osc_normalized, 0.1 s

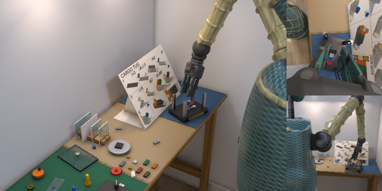R 629 -485 134, 11 30 -95, 94 -35 0, 32. Base. Camera -68 1049 1116, 45 -73 -52, -85 -53 0

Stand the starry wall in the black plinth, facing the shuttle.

[0.035, 0.104, 0.046, 0.019, -0.003, 0.025, 0.42, 0.000, 0.000, 0.000]
